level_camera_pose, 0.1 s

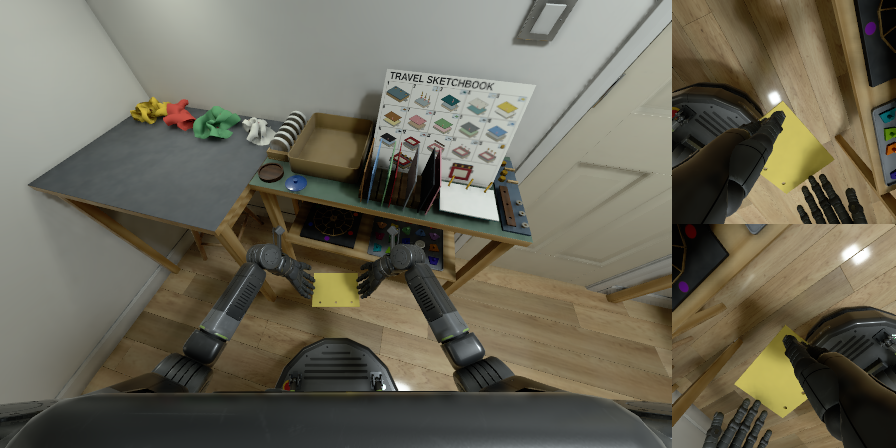R 35 694 290, -96 29 1, 29 96 0, 28, tips 55 104 74, 26 141 100, 4 153 102, -17 145 97, -40 122 85. L -36 695 289, 96 28 0, 28 -96 0, 28, tips 56 -104 74, 26 -141 100, 5 -153 102, -18 -145 97, -40 -123 85. Base. Head 0 52. Camera 1354, 0 82 58, 100 0 0
R509674322404529501529596500028t500500500i500500500m500500500r500500500l500500500 L491674322596528500528404500028t500500500i500500500m500500500r500500500l500500500 B500500500 E500500

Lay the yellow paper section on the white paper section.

R507665322403525500525597500013i501502497m500485514r499500500 L493665322597525499525403500014i501497496m500515514
